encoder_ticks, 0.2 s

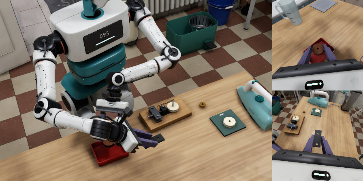R joints 74 30 -47 60 -83 87 -55, 626 -131 1060, 12 69 -71, 98 -17 0, 31. L joints 68 0 -84 99 -145 68 51, 446 -215 945, 46 -53 -71, -76 -65 0, 52. Torso joints 382. Base. Camera 1206 -596 2078, -57 41 -71, 61 79 -4
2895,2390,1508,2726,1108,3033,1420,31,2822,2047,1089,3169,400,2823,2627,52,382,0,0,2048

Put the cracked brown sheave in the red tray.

2895,2391,1509,2727,1109,3033,1420,0,2818,2045,1087,3160,396,2813,2623,42,382,0,0,2048
